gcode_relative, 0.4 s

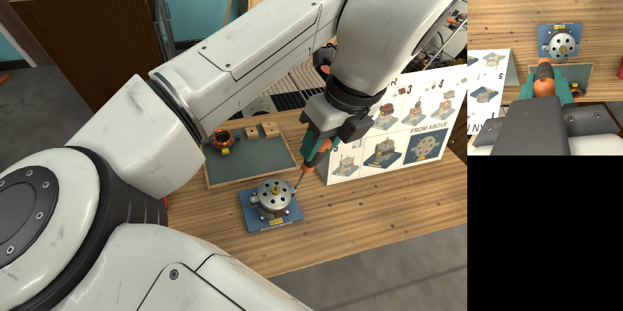R 702 -18 269, 2 0 -100, -17 98 0, 31. Base. Head -12 56. Camera 512 181 578, 55 -11 -83, -20 -98 0

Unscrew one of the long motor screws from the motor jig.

G91 G1 X0.2 Y-0.2 Z-6.5 A0.1 B0.0 C-7.6 S0.3
